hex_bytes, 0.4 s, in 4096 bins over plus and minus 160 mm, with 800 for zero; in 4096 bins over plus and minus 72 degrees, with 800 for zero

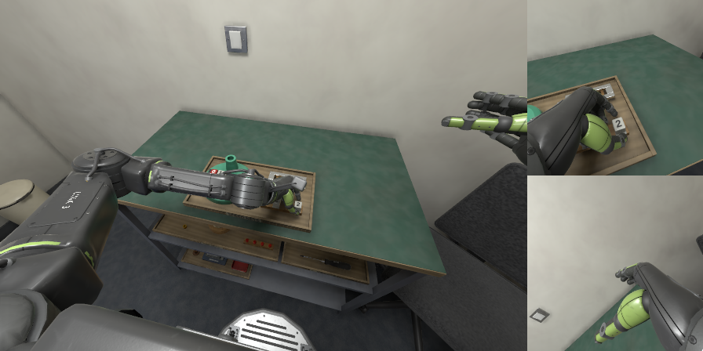R 340 159 297, -57 18 80, 81 -3 58, 96, tips 15 -12 123, 21 106 124, 4 106 125, -13 107 122, -28 104 102. L 99 472 323, 49 87 -11, -23 1 -97, 20, tips 15 -22 124, 15 -72 125, 6 -43 74, -10 -41 66, -21 -39 60. Base. Camera 515, 0 73 68, 100 0 0

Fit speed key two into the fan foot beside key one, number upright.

8008008008008008000008008008008008008008008008008008008008008008007EC802813800800800D408037C07FF80382A801800800800800800800800800800800800800
